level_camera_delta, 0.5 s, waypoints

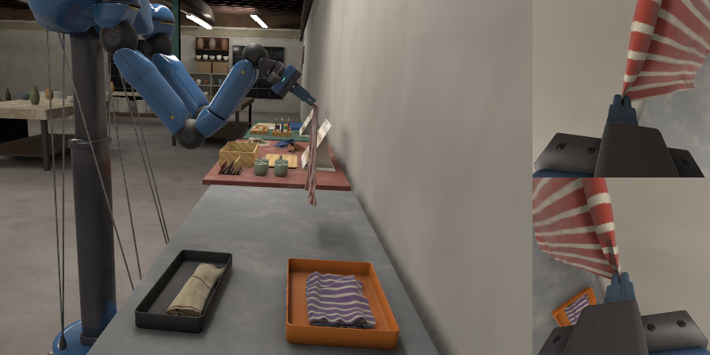R 142 79 1447, 81 59 -4, 59 -81 -2, 3. L 153 79 1661, 81 58 -4, -58 81 3, 3. Base. Camera 1342, 1 22 98, 100 -4 0

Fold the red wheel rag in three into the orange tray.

R501501497500500500503 L501501497500500500502 B528359499
